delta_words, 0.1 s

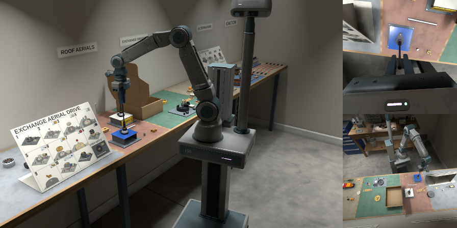R -277 543 1527, 0 100 0, 42 0 91, 16. Base. Camera 1637, -1 38 93, 100 2 0

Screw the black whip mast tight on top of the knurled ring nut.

R down 1 away 1 ccw 1 B500500500
